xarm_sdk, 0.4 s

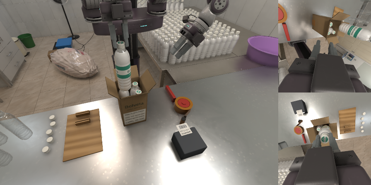R 495 -124 477, 27 0 -96, 0 -100 0, 30. L 469 123 384, 0 -63 -77, -1 -77 63, 30. Base. Camera 952 -189 690, -68 19 -71, 28 96 -1
right.set_servo_cartesian([495.1, -124.2, 476.9, 179.8, -15.5, 0.0])
right.set_gripper_position(267)
left.set_servo_cartesian([468.6, 123.0, 384.2, 140.6, -0.4, -0.3])
left.set_gripper_position(271)
base.move(0.0, 0.0, 0.0)

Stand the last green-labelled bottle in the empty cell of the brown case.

right.set_servo_cartesian([495.7, -124.2, 463.4, 179.9, -15.3, 0.0])
right.set_gripper_position(1)
left.set_servo_cartesian([469.1, 122.2, 384.0, 140.6, -0.4, -0.3])
